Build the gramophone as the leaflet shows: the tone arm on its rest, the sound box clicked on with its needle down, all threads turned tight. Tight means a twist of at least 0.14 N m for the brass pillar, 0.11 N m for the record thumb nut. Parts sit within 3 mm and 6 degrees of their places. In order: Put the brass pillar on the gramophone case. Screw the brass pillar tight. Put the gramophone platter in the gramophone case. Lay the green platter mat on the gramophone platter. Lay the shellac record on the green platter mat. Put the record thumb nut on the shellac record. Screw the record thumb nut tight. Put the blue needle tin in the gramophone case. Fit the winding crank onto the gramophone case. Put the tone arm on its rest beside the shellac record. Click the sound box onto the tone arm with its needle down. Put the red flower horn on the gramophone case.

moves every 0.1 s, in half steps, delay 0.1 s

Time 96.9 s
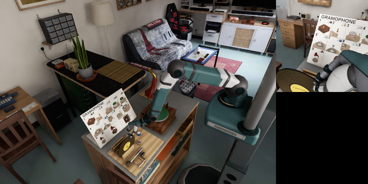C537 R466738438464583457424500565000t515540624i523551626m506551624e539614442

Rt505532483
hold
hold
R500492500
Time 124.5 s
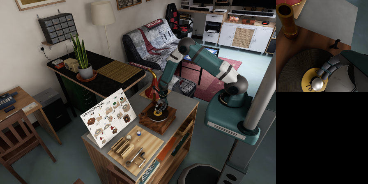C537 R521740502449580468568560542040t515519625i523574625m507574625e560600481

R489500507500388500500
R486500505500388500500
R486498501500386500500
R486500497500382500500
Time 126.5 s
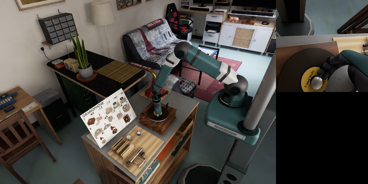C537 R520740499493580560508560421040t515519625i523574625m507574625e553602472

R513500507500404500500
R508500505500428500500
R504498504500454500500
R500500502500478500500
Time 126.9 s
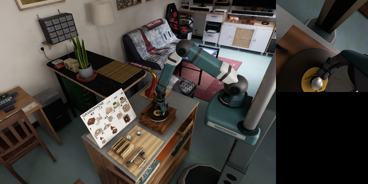C537 R521740500458580543555560443040t515519625i523574625m507574625e555600474

R500500502500492500500
R500500500
hold
R498500500
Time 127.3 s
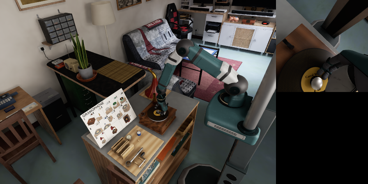C537 R521740500454580539561560449040t515519625i523574625m507574625e556599474

R493500507
R489500511500504500500
R491500507500516500500
R492500505500532500500
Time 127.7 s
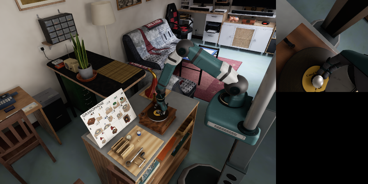C537 R520740501455580540560560447041t515519625i524575625m506576625e555600474

R492502503500558500500
R490502503500584502500i500499500
R490502503502602502500m500496501
R490502503500610502500m500495501
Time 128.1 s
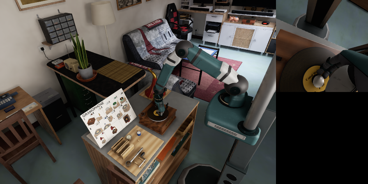C537 R520740501478580556530560426042t515519625i524575626m507577625e554601473

R490502505500614500500m499494500
R493502507500616500500
R495502508500618502500m500493499
R497502508502620502500
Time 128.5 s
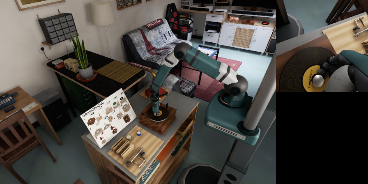C537 R520740501526580555467560427042t515519625i524575626m506577626e552604473

R499502510500622500500i500498499m500492498
R501502510500620500500
R503502510500622500500m500492498
R505500508500624500500i500497500m500492498
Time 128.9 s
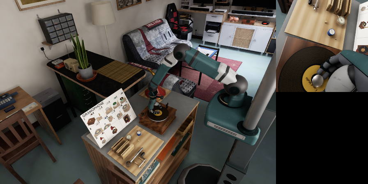C537 R520740501558580517423560478041t515519625i524575625m506576626e553606477

R506500505500624500500
R508500505500622500500m500492498
R508500503500620500500i499498500
R510500501500622500500
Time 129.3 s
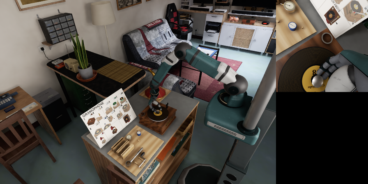C537 R520740501550580466434560545040t515519625i524574625m506575626e555607481

R510500499500620500500
R512500499500620500500m500492497
R510500497498618498500
R509500493498616498500i499500500
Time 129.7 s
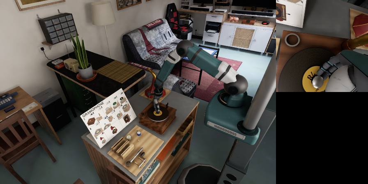C537 R520740501506580441491560580040t515519625i524573625m506575625e558604483

R507500491500614498500
R507500491500612500500m501491498
R503500490500610500500
R501500490500610500500i501500500m500490498
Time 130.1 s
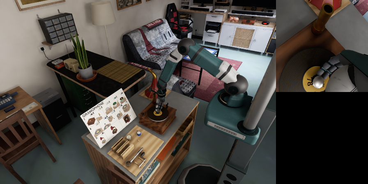C537 R520740501461580454551560561041t515519625i523574625m507576625e559601482

R499500490500610498500
R497500490500608498500m499489498
R495500490500602500500
R493500493500594500500m499489498
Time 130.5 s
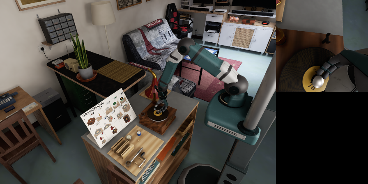C537 R520740501440580494580560508041t515519625i524574625m507576625e558600479

R492500497500572500500
R492500499500548502500
R500500500502526502500m500490497
R508498499m500490497
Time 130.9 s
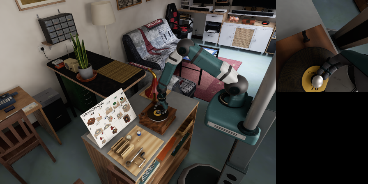C537 R520740500444580521575560472040t515519625i524574625m506574626e556600476

R506498500
R502498500m500494498
Rm500497499
R500500500500500500500m500498499
R500500502500498500500m501499500
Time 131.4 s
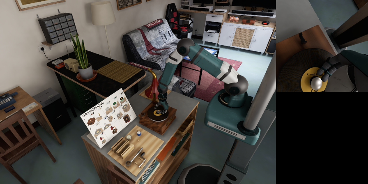C537 R522740500444580522574560471037t515519625i524574625m506569624e557599476

R500500502500486500500m501500500
R500500504500470500500m501502501
R501502508500444500500m500503501
R501502512500420500500m500503501
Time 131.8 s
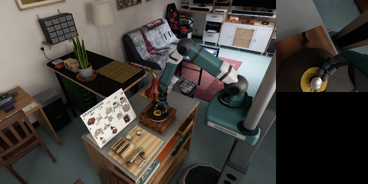C537 R522740500442580516577560478038t515519625i524574625m507569624e557599476

R499500514500404500500m500503501
R497500512500398500500m500503500
R495500510500396500500
R493500511500394500500
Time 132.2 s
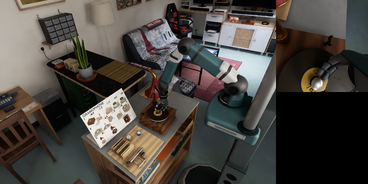C537 R521740501444580478575560529039t515519625i524574625m507573625e559600480

R491500511500390502500
R489500507500390500500
R486500505500388500500
R486498501500384500500
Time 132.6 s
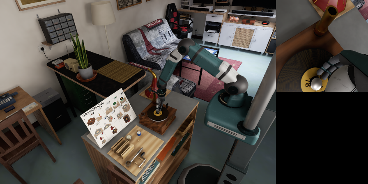C537 R521740502476580445533560573040t515519625i524574625m507574625e560603483

R486500499500384500500
R486500495500382502500
R487500493500380502500
R489500489500378500500
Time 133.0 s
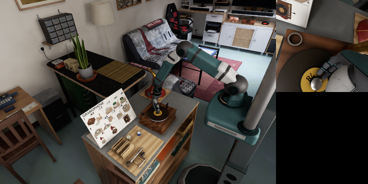C537 R520740502525580445467560573040t515519625i524574625m507574625e557606483

R491498489500378500500
R493498487500376500500
R499500484500376500500
R501500484500378500500
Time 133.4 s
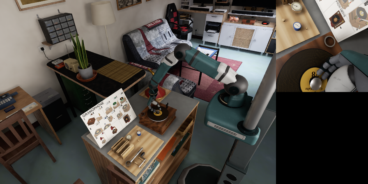C537 R519740501558580484423560521040t515519625i524574625m507574625e554608480

R505500486500378500500
R507500487500378500500
R511500489500380500500
R511500491500382500500
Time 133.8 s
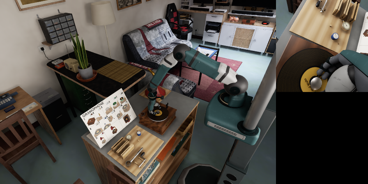C537 R519740500549580535435560453040t515519625i524574625m507574625e552606475

R513500493500384498500
R514498497500386500500
R514500501500388500500
R514500503500390500500
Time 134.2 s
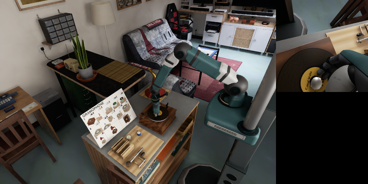C537 R520740499506580560492560421040t515519625i524574625m507574625e552603472

R512500505500394500500
R510500505500404498500
R508500505500428498500
R504500504500452500500
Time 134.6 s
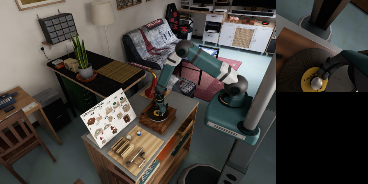C537 R521740500463580548548560437040t515519625i524574625m507574625e555600473

R502500502500476500500
hold
hold
R493500507
